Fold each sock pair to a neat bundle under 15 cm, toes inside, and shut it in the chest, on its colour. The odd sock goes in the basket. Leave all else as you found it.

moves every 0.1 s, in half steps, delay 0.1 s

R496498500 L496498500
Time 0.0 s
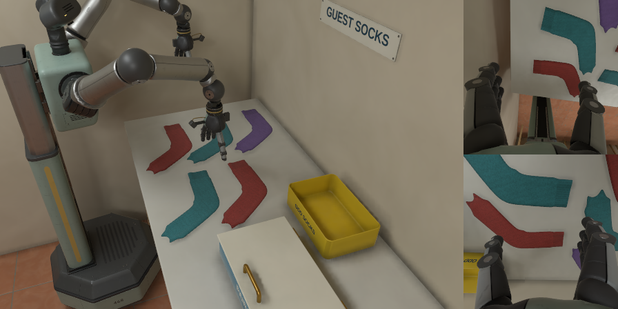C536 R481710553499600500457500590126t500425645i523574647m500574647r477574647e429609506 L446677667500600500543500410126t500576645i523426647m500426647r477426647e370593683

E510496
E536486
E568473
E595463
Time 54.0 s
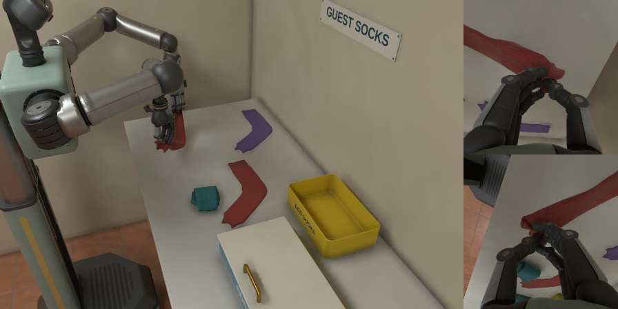C536 R428720579500600500555500583000t500493645i523496644m500509649r477496644e449621514 L433720647500600500462500593000t500512645i523502645m500495647r477502645e367623662

R500500496
hold
hold
hold
hold
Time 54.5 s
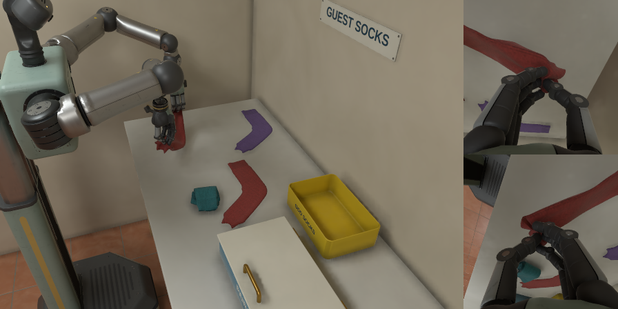C536 R429720579500600500555500583000t500493645i523496644m500509649r477496644e449621513 L434720647500600500462500593000t500512645i523502645m500495647r477502645e367623662

B502499500
B508494500
B517488500
B525481500
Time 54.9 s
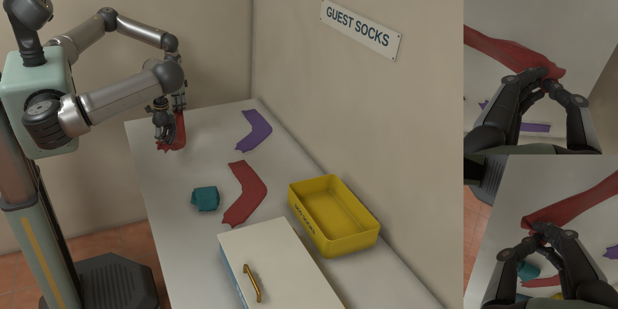C536 R430720579501600500555500583000t500493645i523496644m500509649r477496644e451621513 L435720646500600500462500593000t500512645i523502645m500495647r477502645e368623661

B533475500
B540470500
B545466500
B549463500
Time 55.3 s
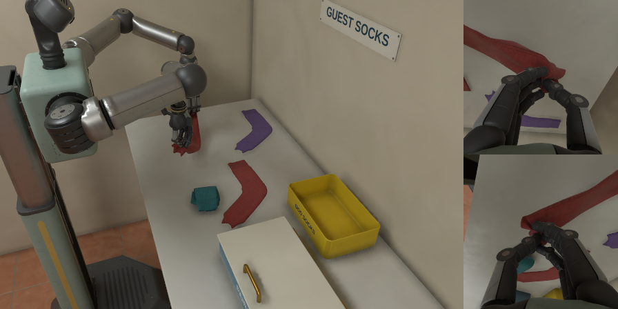C536 R450720573500600500555500583000t500493645i523496644m500509649r477496644e467621508 L454720640500600500463500593000t500512645i523502645m500495647r477502645e385623656

B551462500
B551462500
B550462500
B548463500
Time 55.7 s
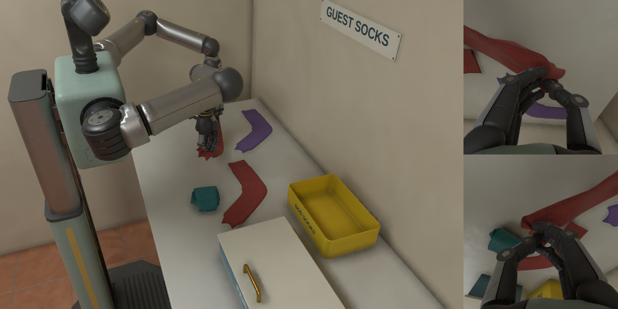C536 R476720565500600500555500583000t500493645i523496644m500509649r477496644e493621501 L481720633500600500462500593000t500512645i523502645m500495647r477502645e410623649

B544467500
B539471499
B531476499
B524482500
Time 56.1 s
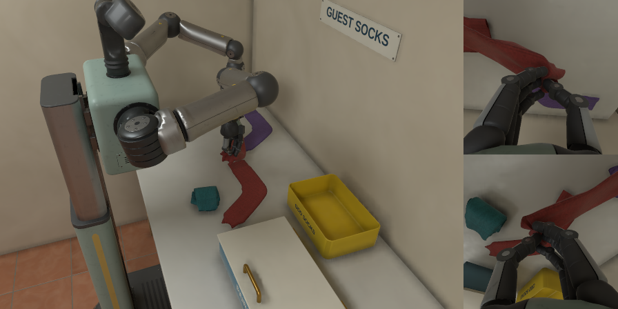C536 R500721558500600500555500583000t500493645i523496644m500509649r477496644e520621492 L505720625500600500463500593000t500512645i523502645m500495647r477502645e437623641

B516488501
B508495500
hold
hold
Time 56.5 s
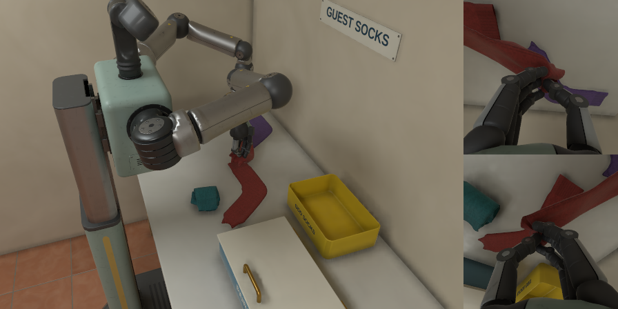C536 R505720556500600500555500583000t500493645i523496644m500509649r477496644e525621491 L510720624500600500462500593000t500512645i523502645m500495647r477502645e442623640

hold
hold
hold
hold
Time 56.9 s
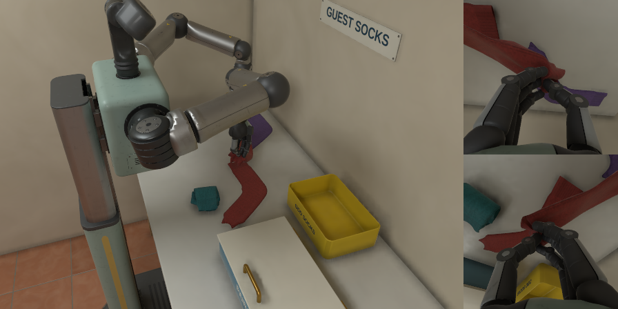C536 R504720557500600500555500583000t500493645i523496644m500509649r477496644e525621491 L509720624500600500463500593000t500512645i523502645m500495647r477502645e443623639

hold
hold
R501498479 L501498479
R509498459 L507498458
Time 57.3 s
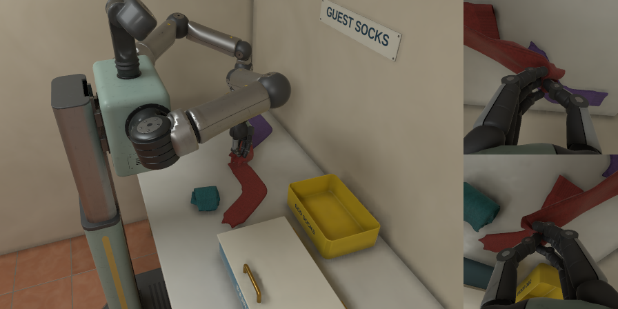C536 R505720556500600500555500583000t500493645i523496644m500509649r477496644e526621490 L510720623500600500463500593000t500512645i523502645m500495647r477502645e443623639

R517498432 L512496432
R519498413500498500500 L517496413
R522498399e527492414 L520498401500498500500e553494471
R523498398e523490408 L519498396e562478459
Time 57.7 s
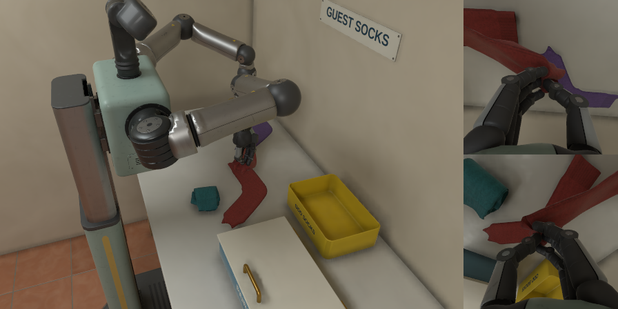C536 R508720541500600500554500584000t500493645i523496644m500509649r477496644e530621479 L513720609500600500462500593000t500512645i523502645m500495647r477502645e449623637

R522498395e519494403 L517498396e564480453
R522500395e513498400 L520498394e565492451
R521504397498498499500e509500401 L518504398500498500500
R518512406e504504408 L516512406
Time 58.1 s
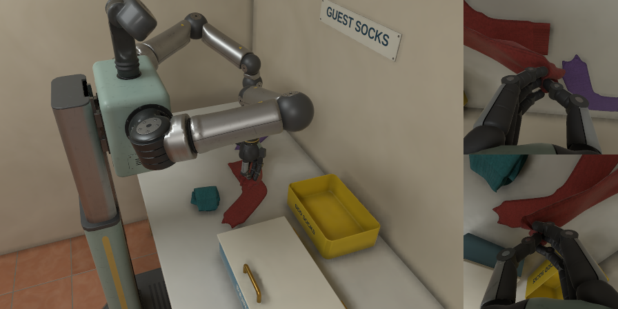C536 R514721516500600500554499584000t500493645i523496644m500509649r477496644e535619452 L518721584500600500461500592000t500512645i523502645m500495647r477502645e465620625

R509536435 L505536436
R497558467 L494558466
R484566492 L484564492
R476562502 L476560502
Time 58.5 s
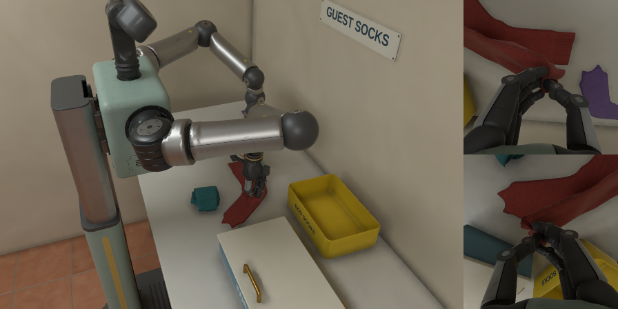C536 R515730507500600500554500584000t500493645i523496644m500509649r477496644e536624445 L518730574500600501461499592000t500512645i523502645m500495647r477502645e471624620

R469552503 L469552503498500499500
R464544499 L465546502
R464534499e502524524 L466534500
R466528500 L468526501e489524513
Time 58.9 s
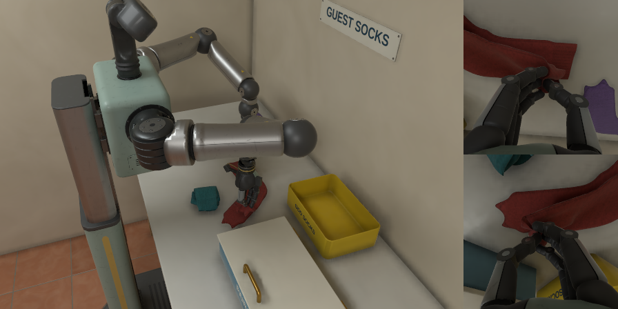C536 R508741508500600500554500584000t500493645i523496644m500509649r477496644e537633450 L512741575500600500461500592000t500512645i523502645m500495647r477502645e470632622

R471520502 L470520502e490518511
R476514502 L474514501e492514510
R485504501 L485506501
hold
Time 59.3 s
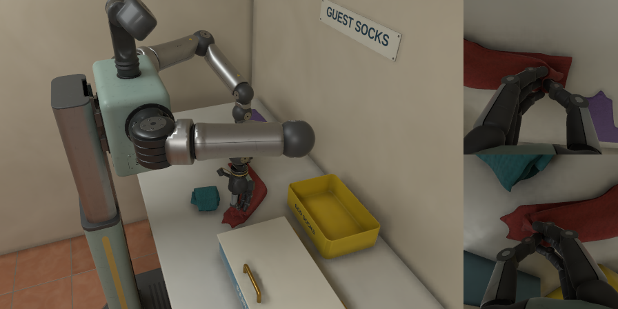C536 R503745508501600500554500584000t500493645i523496644m500509649r477496644e537636454 L507745575500600500461500592000t500512645i523502645m500495647r477502645e468635625

hold
hold
hold
R498500499
R497498501
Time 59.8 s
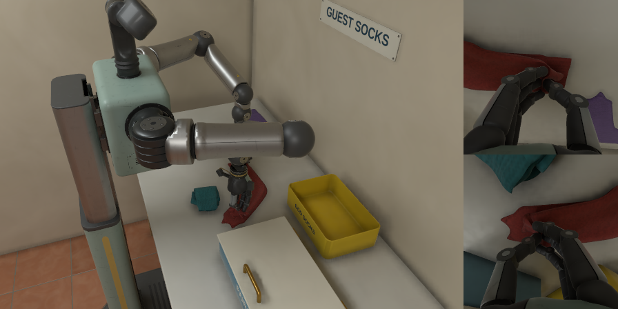C536 R503745508500600500554500584000t500493645i523496644m500509649r477496644e537637454 L506745575500600500461500592000t500512645i523502645m500495647r477502645e467636625

R497498501 L497498501
hold
hold
hold
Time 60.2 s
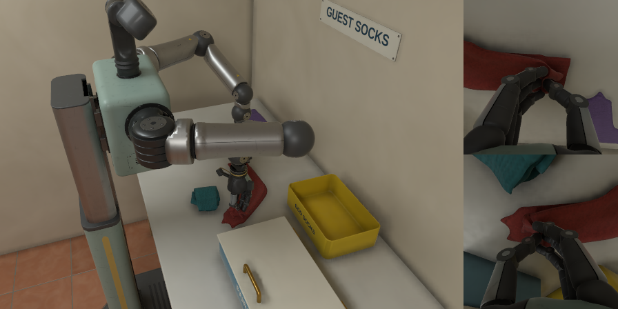C536 R503745508500600500554500584000t500493645i523496644m500509649r477496644e537637455 L506745576500600500461500592000t500512645i523502645m500495647r477502645e467636625

hold
R495500496t500505497i500503501m500491496r500503501 L497498501t500494498i500497501m500505498r500497501
R494500493t500494500i500515503m500503498r500515503 L496498505t500504499i500486502m500493499r500486502
R493498491t500481500i500523502m500516497r500523502 L495498507t500515500i500480501m500481499r500474502
R495498492t500477501i500525501m500520498r500525501 L495498507t500519501i500477501m500478500r500478501
R495498492i500521500r500521500 L495498507i500479501m500481500r500480500
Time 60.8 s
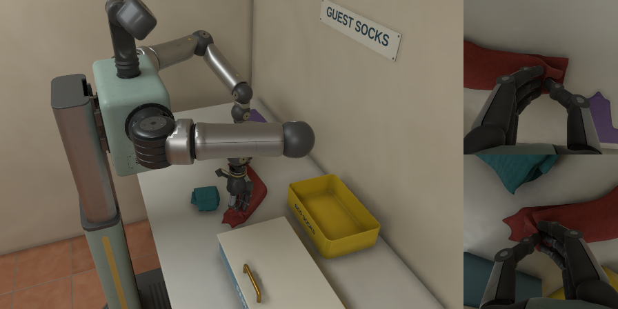C536 R502745507500600500554500584015t500484645i523512647m500516647r477512647e537637454 L506745577500600500461500592016t500519644i523488646m500485647r477485647e466636626

R495500492t500489500i500514500r500514500 L495500507t500509500r500489500
R495500492m500504500 L495500507i500493500
R493498491 L495498509
R493498491 L495498509
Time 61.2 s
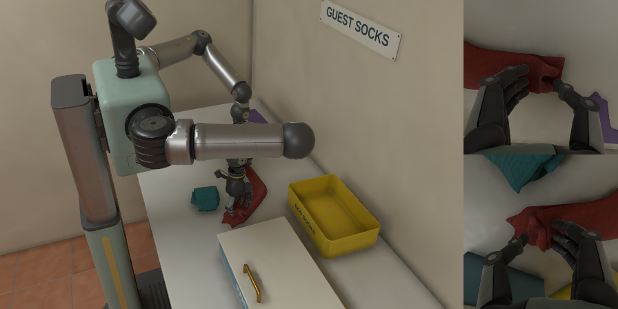C536 R501745506500600500554500584041t500470645i523528647m500529647r477528647e537637453 L505745578500600500461500592042t500530645i523471647m500471647r477472647e465636627

R494500493 L495496507
R498506499505500498500 L495490507
R500514504508500496500 L495480509
R502520505508500496500 L495476509
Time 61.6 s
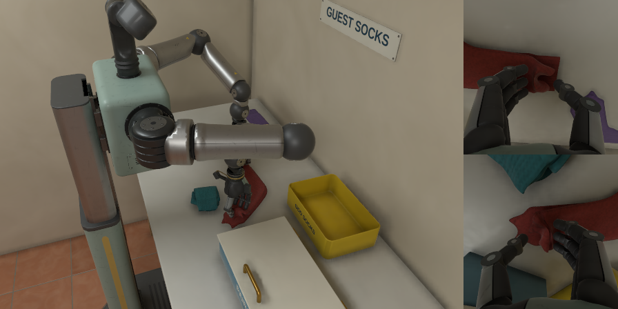C536 R500746505501600501554498584043t500469645i523529647m500529647r477529647e537638452 L504744581500600500461500592043t500531645i523471647m500470647r477471647e463635628

R500520504506500496500 L495476509
R500516500 L492476510
R500510500 L492476510
L495484507
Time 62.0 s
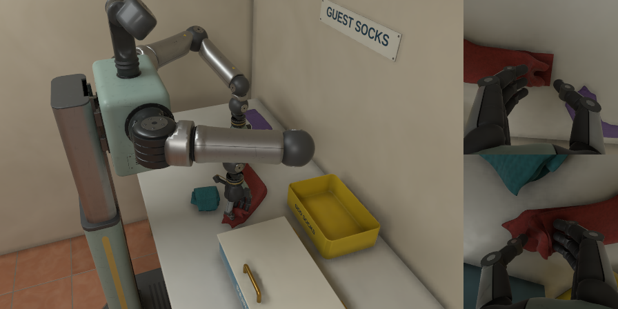C536 R501750506503600505553494584043t500469645i523529647m500529647r477529647e536642451 L503740583500600500461500592043t500531645i523471647m500470647r477471647e461632630

R498502499
hold
hold
R499504502t500501500i500498500m500498500r500498500 L493494514
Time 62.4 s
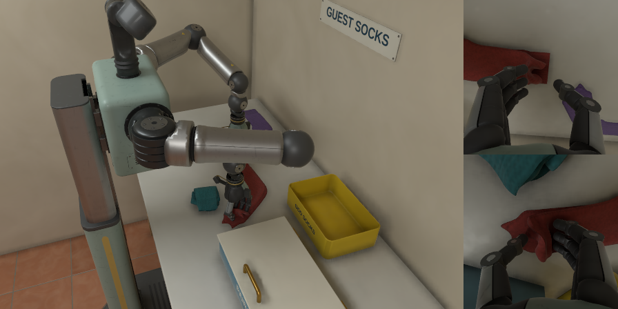C536 R501750506503600505554494584043t500469645i523529647m500529647r477529647e536642451 L503738584500600500461500592043t500531645i523471647m500470647r477471647e459631631

R501504503t500505500i500495500m500495500r500495500 L484490531
R500504504m500495500 L479486546e461488524
R500504504i500495500m500495500r500495500 L475484555e454484526
R501504503t500504500i500495500m500495500r500495500 L474484559
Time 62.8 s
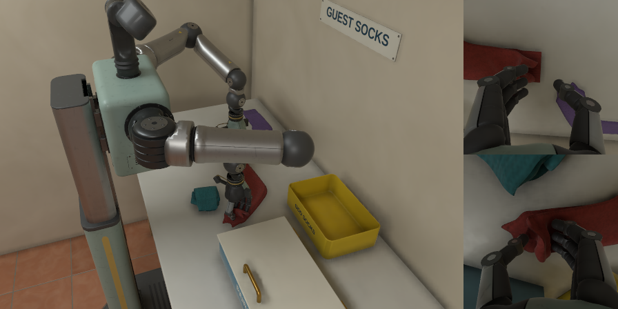C536 R501750507503600505553494584036t500472645i523525647m500525647r477525647e536642451 L500736591500600500461500592043t500531645i523471647m500470647r477471647e451629636

R503504503t500504500i500495500m500495500r500495500 L475484555
R503504503t500504500i500495500m500495500r500495500 L480486542
R501504503t500504500i500495500m500495500r500495500 L486490527
R501504503t500504500i500495500m500495500r500495500 L493494512
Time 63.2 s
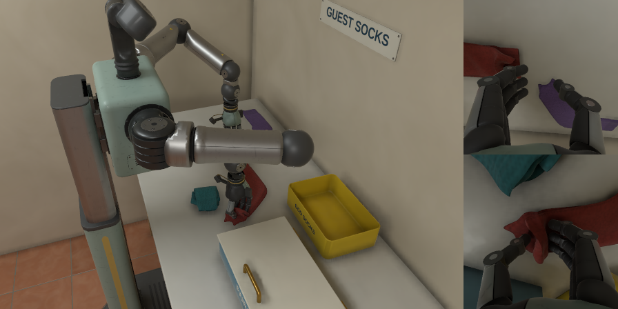C536 R502750507503600505554494584029t500475644i523521647m500521647r477521647e536642452 L496733601500600500461500592043t500531645i523471647m500470647r477471647e443628640

R501504503t500504501i500495500m500495500r500495500
R501504503t500504501i500495500m500495500r500495500
R501504503t500504500i500495500m500495500r500495500
R501504503t500505500i500495500m500495500r500495500
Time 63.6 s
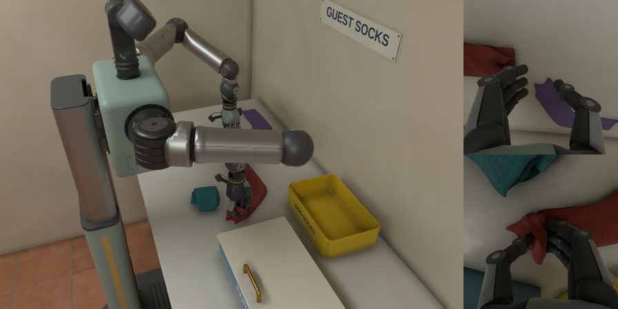C536 R502750508503600505554494584020t500478645i523515647m500516647r477515647e536642452 L495733603500600500461500592043t500531645i523471647m500470647r477471647e442628641

R501504503t500505500i500495500m500494500r500495500
Ri500495500m500494500r500495500
R500504500t500505500i500495500m500494500r500495500
R502504501t500505500i500495500m500494500r500494500
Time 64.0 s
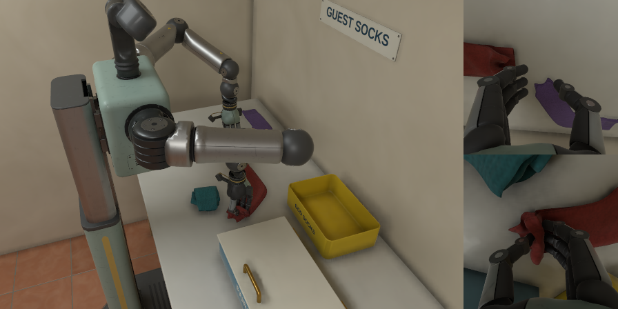C536 R503750509504600505554494584010t500483645i523510647m500510647r477510647e536642453 L495733603500600500461500592043t500531645i523471647m500470647r477471647e442628641

R502504501t500505500i500495500m500494500r500494500
R502504501t500505500i500495500m500494500r500494500
R502502501t500501499i500494499m500493499r500494499e500496506
R500488504t500504499i500498500m500497499r500498499e502486507
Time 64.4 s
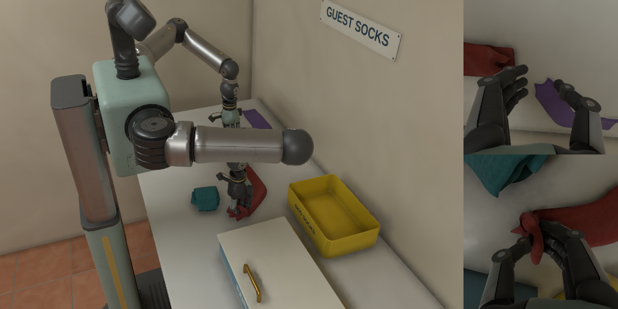C536 R503750510504600505554494584004t500485646i523505647m500506648r477505647e536642453 L495733603500600500461500592043t500531645i523471647m500470647r477471647e442628641

R500470511500496500500t500508497i500497498m500495497r500497498e502478507
R502452524500486500500t500512496i500497498m500494497r500496498e500464517
R503442537500476500500t500512495i500497498m500493496r500496498
R506442553500466500500m500492497
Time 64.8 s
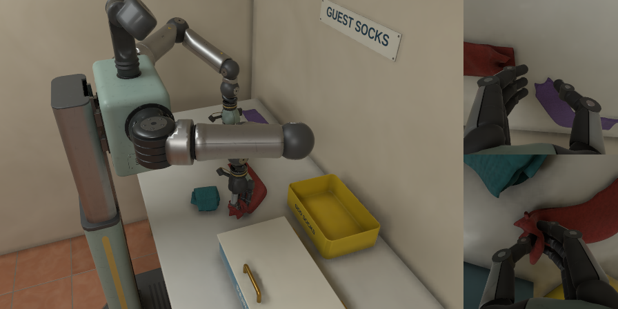C536 R504745513503600505550494587003t500486646i523502646m500506648r477501646e537637455 L495733603500600500461500592043t500531645i523471647m500470647r477471647e442628641

R507448567500458500500t500510496 L498498499
R510458576500454500500
R511466581500454500500
R513480581500452500500e481480568
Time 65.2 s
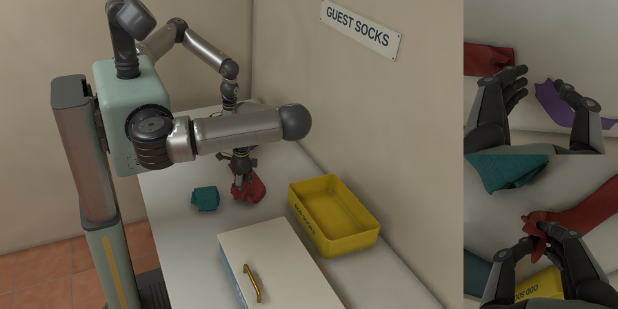C536 R506734527501600506522494597002t500488645i523501645m500508649r477499645e535629464 L495733603500600500461500592043t500531645i523471647m500470647r477471647e442628641

R512496583500450500500e481488570
R512510583501452498500e477502573
R510522576501456498500e476512570
R509532567500464500500e477518562
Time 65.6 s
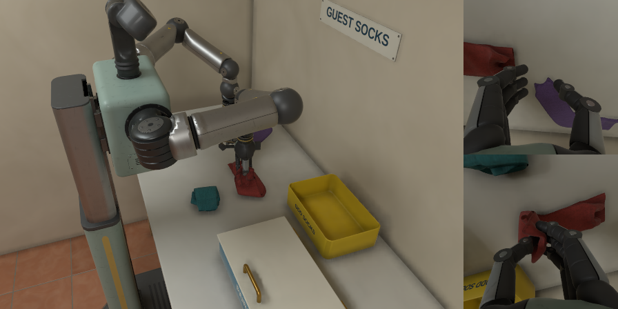C536 R509733548499600506483494598002t500489645i523501645m500508649r477499645e530627483 L495733603500600500461500592043t500531645i523471647m500470647r477471647e442628641

R508536554502474501500
R507540545502480501500
R506540536501486498500
R504536529501490498500
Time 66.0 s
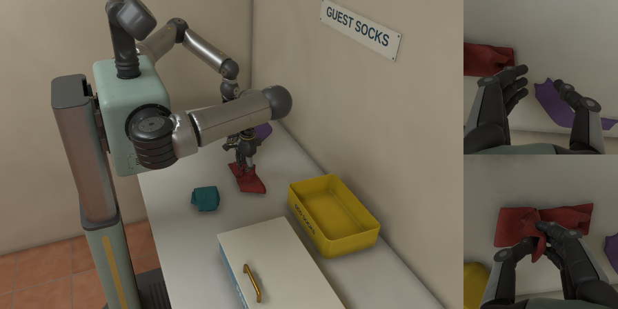C536 R511740559497600505466494594002t500489644i523501645m500508649r477499645e526631491 L495733603500600500461500592043t500531645i523471647m500470647r477471647e442628641

R501526520501494498500
R501512509
R500502500
hold
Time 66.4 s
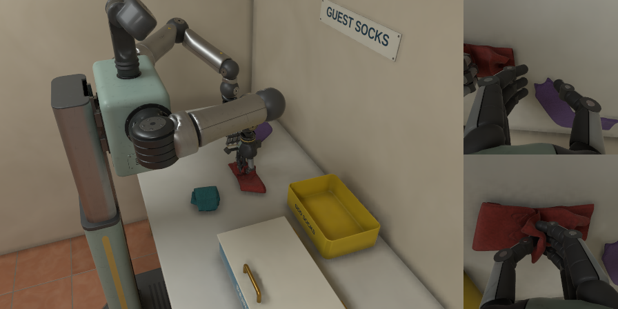C536 R511747564498600505461494592002t500489644i523501645m500509649r477499645e523636497 L495733603500600500461500592043t500531645i523471647m500470647r477471647e442628641

hold
hold
hold
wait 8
R497500501t500505497i500501500m500492496r500501500
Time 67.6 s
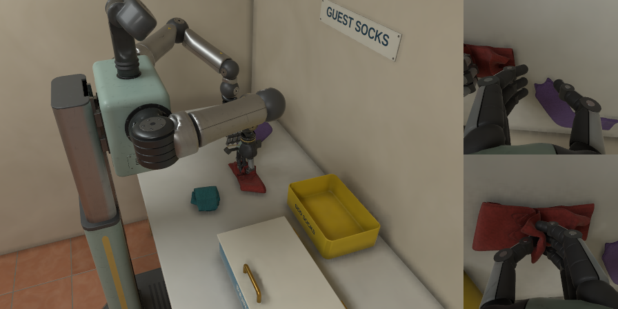C536 R511746564498600505461494592002t500489644i523501645m500509649r477499645e523636497 L495733603500600500461500592043t500531645i523471647m500470647r477471647e442628641

R497500503t500497500i500510502m500502498r500511502
R497498503t500486500i500521502m500513498r500521502
R497498503t500483501i500524501m500518498r500525501
R496498505t500484500m500516499r500519500
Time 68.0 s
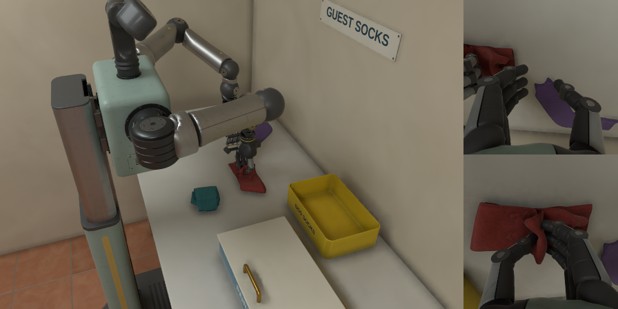C536 R511747565498600505461494592014t500483644i523514647m500515647r477512646e523636497 L495733603500600500461500592043t500531645i523471647m500470647r477471647e442628641

R496498505t500491500r500511500
R497498503m500504500
R496496500i500501500
R498480495
